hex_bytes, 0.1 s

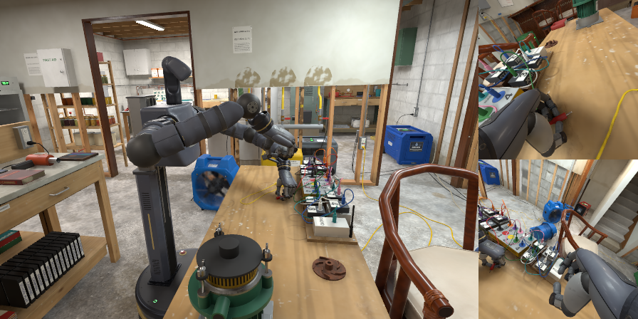R 127 260 831, 0 96 27, 100 0 1, 7, tips 17 31 106, 18 63 108, 7 43 74, -10 40 66, -22 39 60. L 170 536 1094, -26 96 -10, -35 0 94, 2, tips 18 -33 106, 19 -58 108, 7 -44 74, -10 -40 66, -22 -39 59. Base. Camera 532, -1 30 96, 100 3 0

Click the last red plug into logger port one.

800800800800800800EA9800800800800800800800800800800800800800800800800800800800800800FED8067AC7E080E84C7DA8008007EC8017FE7E58038007EE800800800
